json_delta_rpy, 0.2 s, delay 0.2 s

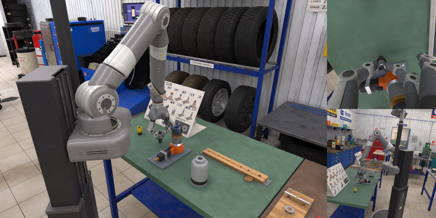R 300 377 81, 3 1 -100, 93 38 3, 14, tips 0 -19 176, 30 98 175, 0 18 178, -30 95 176. Base. Camera 229 -784 752, 8 91 -40, 100 -9 -2

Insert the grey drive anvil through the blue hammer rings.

{"arm": {"position": {"x": 2.0, "y": -1.6, "z": 23.8}, "rotation": {"roll": 0.0, "pitch": 0.0, "yaw": -1.5}, "grip": 0.00}}
